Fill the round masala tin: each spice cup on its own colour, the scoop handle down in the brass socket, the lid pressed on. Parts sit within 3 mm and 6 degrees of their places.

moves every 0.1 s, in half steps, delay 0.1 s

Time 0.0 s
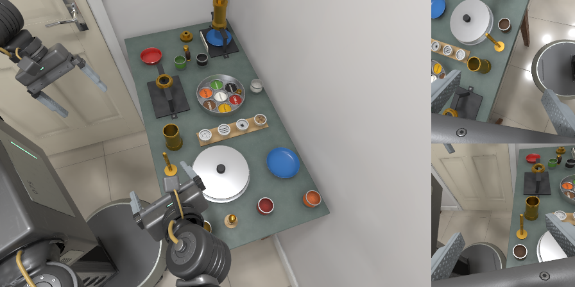C563 R469629292456555571583495555110e512630193 L419627341544588481415534459110e356567409

hold
R511506501500504500500
R530514503497512501495
R558526507496524502500
R581536511495532502497
R594544512495538502500
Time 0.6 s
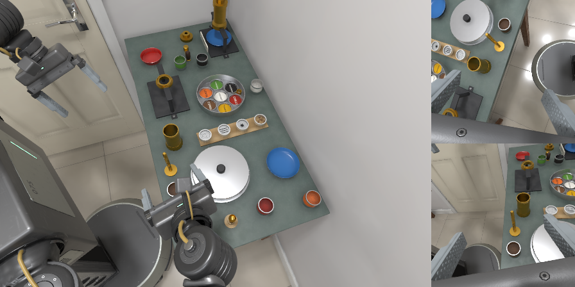C563 R476632293463555575588497546102e511631191 L419627341544588481415534459110e356567409

R600544510495540502496
R600544510494542503500
R600544510494540503497
R600546510494540503500
R602546510495542502496
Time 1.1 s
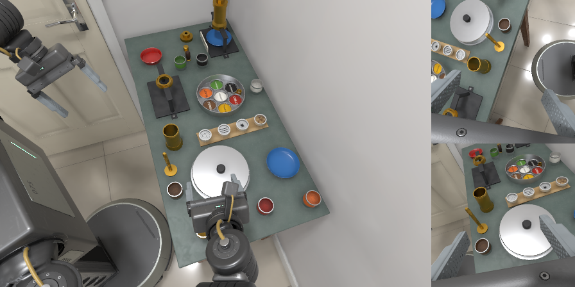C563 R500642296486559580599501516095e508633188 L419627341544588481415534459110e356567409

R601546509493542501500
R601546509493542501497
R598544509494540503500
R601544509494542503497
R601546509495542502500
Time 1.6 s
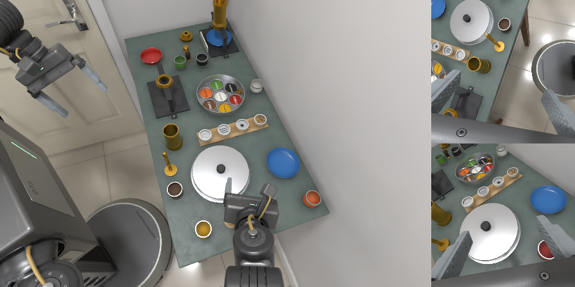C563 R523654298511563577599503483085e510637191 L419627341544588481415534459110e356567409

R601546509495542502496e514508528
R597544507495540502500e514500528
R598542505495540502497
R598542505493540501500
R598546505492542502497
